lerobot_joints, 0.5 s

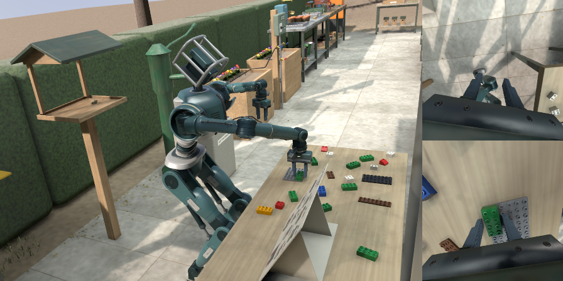R joints 93 12 -115 67 -77 69 -34, 544 -65 27, 0 0 -100, -100 6 0, 42. L joints 114 114 -106 135 -92 102 -92, 232 426 133, -1 0 -100, 91 -42 -1, 45. Torso joints 297. Base. Camera 834 -1719 917, -38 85 -38, 92 37 -10
{"right_j1.pos": 93.0, "right_j2.pos": 11.9, "right_j3.pos": -115.2, "right_j4.pos": 67.5, "right_j5.pos": -77.4, "right_j6.pos": 68.7, "right_j7.pos": -34.1, "right_grip.pos": 38, "left_j1.pos": 114.0, "left_j2.pos": 113.6, "left_j3.pos": -105.9, "left_j4.pos": 135.0, "left_j5.pos": -91.8, "left_j6.pos": 101.6, "left_j7.pos": -92.0, "left_grip.pos": 41, "t1.pos": 297.3, "forward.pos": 0.0, "left.pos": 0.0, "turn_left.pos": 0.0}

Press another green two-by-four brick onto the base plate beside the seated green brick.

{"right_j1.pos": 97.8, "right_j2.pos": 16.5, "right_j3.pos": -114.5, "right_j4.pos": 74.1, "right_j5.pos": -76.0, "right_j6.pos": 70.6, "right_j7.pos": -25.2, "right_grip.pos": 41, "left_j1.pos": 114.0, "left_j2.pos": 113.6, "left_j3.pos": -105.9, "left_j4.pos": 135.0, "left_j5.pos": -91.8, "left_j6.pos": 101.6, "left_j7.pos": -92.0, "left_grip.pos": 41, "t1.pos": 297.8, "forward.pos": -0.1, "left.pos": -0.1, "turn_left.pos": 0.0}
